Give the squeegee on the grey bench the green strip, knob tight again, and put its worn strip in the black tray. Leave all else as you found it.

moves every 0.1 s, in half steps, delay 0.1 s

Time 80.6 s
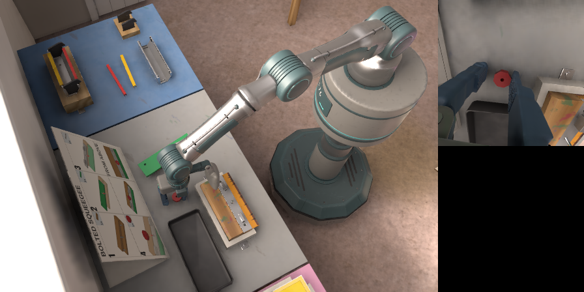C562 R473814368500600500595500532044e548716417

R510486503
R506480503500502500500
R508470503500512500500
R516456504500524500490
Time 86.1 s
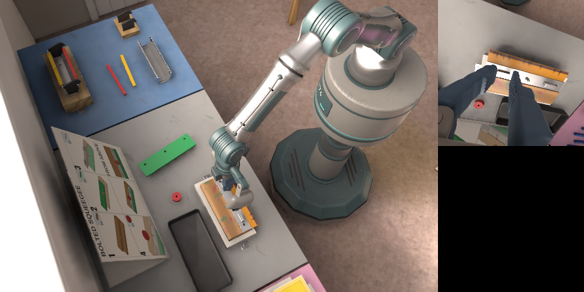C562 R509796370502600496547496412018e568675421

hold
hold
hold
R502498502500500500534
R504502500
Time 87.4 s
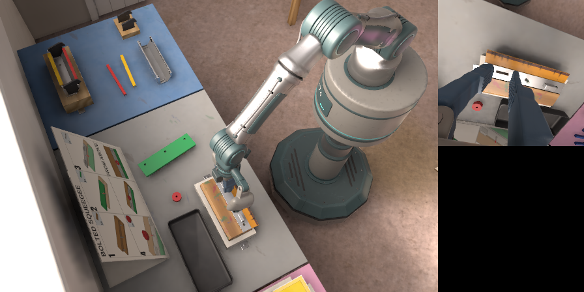C562 R510798369502600496547496412034e567676420

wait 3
R502500502
R502504502
R500510502
R498516504
R498516504
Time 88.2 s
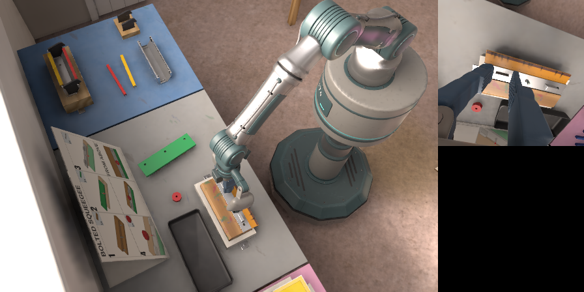C562 R509800369502600496547496412034e566677419

R500512504498500502500
R502508504
R502504504
hold
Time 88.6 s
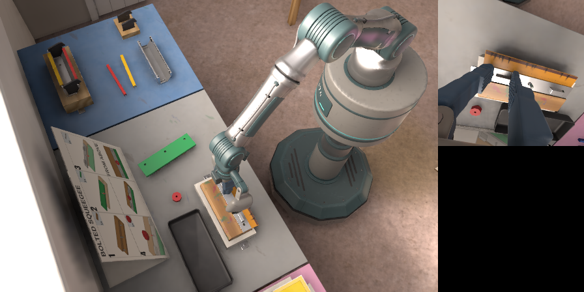C562 R509803370502600496547495412034e566678419

hold
hold
R502500502500500500466
hold
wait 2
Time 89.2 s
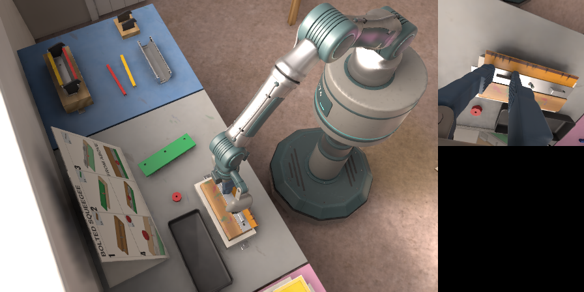C562 R509803370501600496546496412027e566678419

R502500502
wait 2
R502494502
R502486502
R502472502
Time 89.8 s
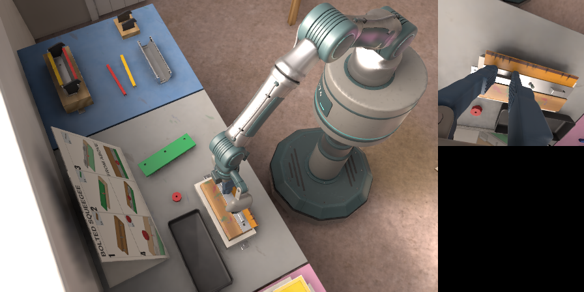C562 R509803370502600496547496412027e566678419

R504462502
R504466502
R504476502
hold
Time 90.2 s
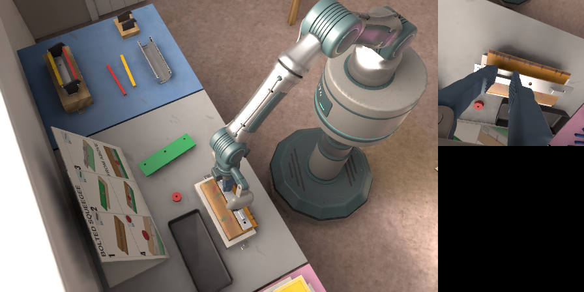C562 R509797370502600496547496412027e568674421

R500492502
hold
hold
hold
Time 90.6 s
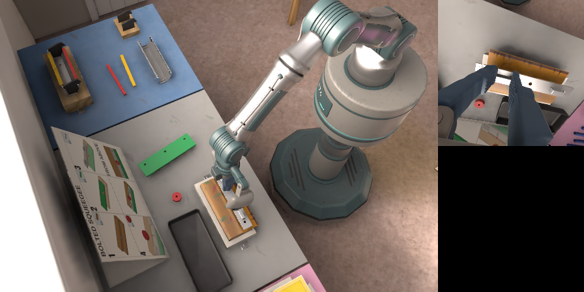C562 R509796370502600496547496412027e568674421

R501492510
R499484522498498502500
R495476544498496502500
R490474565498496504500
R486476587
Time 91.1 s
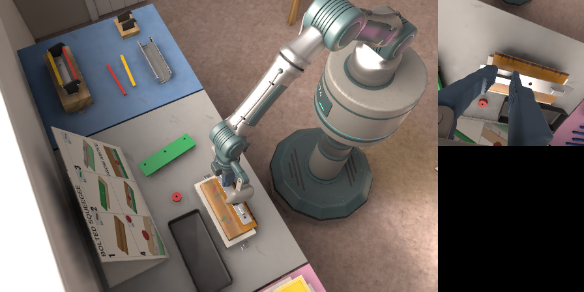C562 R508793376501600495548495413027e569669426

R482480605
R481492613
R481504615500502500500
R481516613502504500500
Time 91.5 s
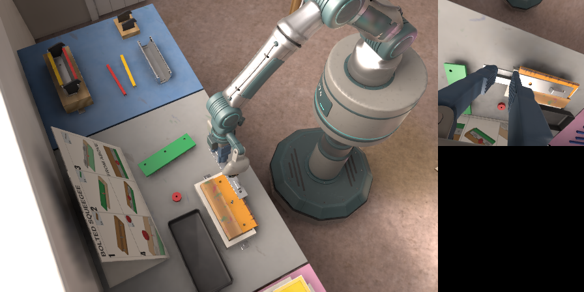C562 R504791397500600494549495413027e567664438

R483524611502506500500
R484540605502504498500
R487552597502502498500
R489560579502500498500
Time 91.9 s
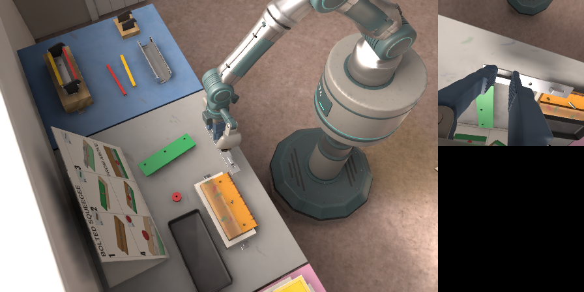C562 R500798419501600495546495411027e561666447

R491558559502500498500
R496552536
R500540520
R501522508
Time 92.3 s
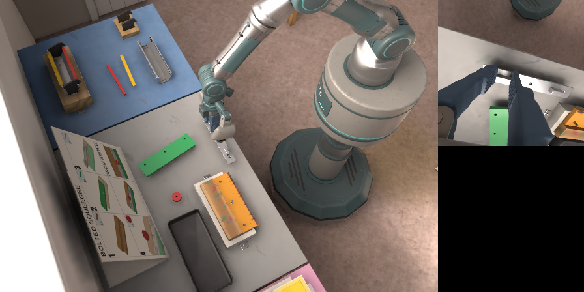C562 R498810430502600496546495411027e554672450

R502508502
R502500500
hold
hold
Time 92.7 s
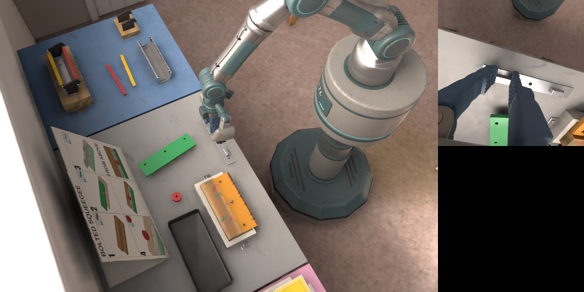C562 R498813431502600496546496411027e554673450

R502498500500498500510
hold
hold
hold
R502498502
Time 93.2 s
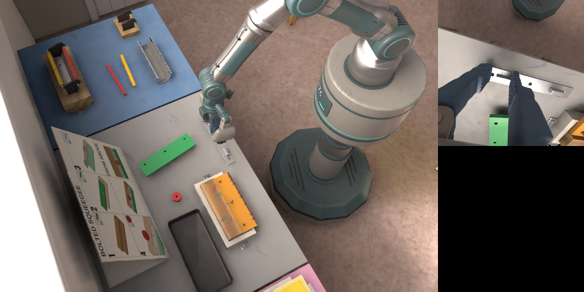C562 R498813431502600496547496412037e554673450

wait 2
R504496496
R507492495
R505488495
R502482498498500502500
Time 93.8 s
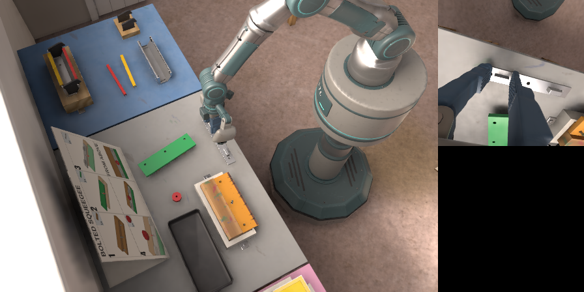C562 R499812430502600496547496412037e554672449

R505466495497496508500
R510452485494490515500
R516444468493480529500
R523446454491470543489
